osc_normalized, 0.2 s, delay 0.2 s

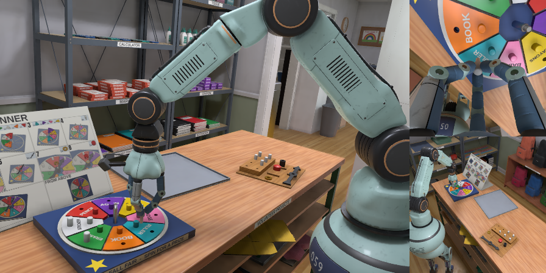R 502 -156 101, 0 0 -100, -42 -91 0, 8, tips 0 -12 146, 11 6 146, -10 5 146. Base. Camera 570 582 502, -26 -93 -27, -97 24 10

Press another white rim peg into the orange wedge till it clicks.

[0.065, 0.070, -0.041, 0.000, 0.000, 0.000, 1.00, 0.000, 0.000, 0.000, 0.000, 0.000, 0.000, 0.000, 0.000, 0.000, 0.000, 0.000, 0.000]
